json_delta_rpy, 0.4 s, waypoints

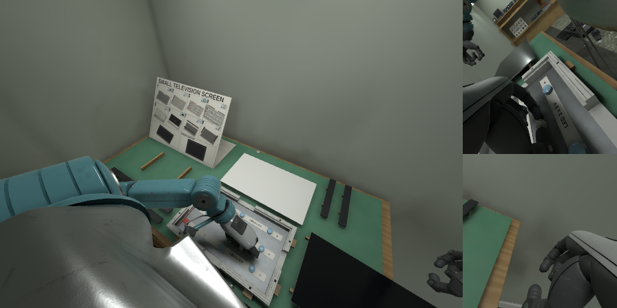R 529 -210 80, 8 23 -97, 99 -13 5, 13, tips 18 28 106, 17 67 107, 6 44 75. L 268 155 9, 1 -5 -100, -29 96 -5, 5, tips 16 -33 105, 20 -60 108, 7 -45 63. Base. Head 45 43. Camera 125 58 554, 52 51 -69, 71 -71 0

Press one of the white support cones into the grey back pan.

{"right": {"position": {"x": 0.0, "y": 0.1, "z": -1.0}, "rotation": {"roll": 0.0, "pitch": 0.2, "yaw": 0.4}, "thumb": {"thumb_x": 0.8, "thumb_y": -0.5, "thumb_z": 0.1}, "index": {"index_x": 0.0, "index_y": 0.1, "index_z": -0.1}, "middle": {"middle_x": 0.2, "middle_y": 0.1, "middle_z": -0.2}}, "left": {"position": {"x": 0.0, "y": 0.0, "z": 8.0}, "rotation": {"roll": 0.0, "pitch": -0.5, "yaw": 0.7}, "thumb": {"thumb_x": 0.1, "thumb_y": -0.4, "thumb_z": -0.1}, "index": {"index_x": -1.5, "index_y": -1.1, "index_z": 0.0}, "middle": {"middle_x": 0.0, "middle_y": 1.7, "middle_z": 8.4}}, "base": {"forward": 0.0, "left": 0.2, "turn_left": 0.0}}
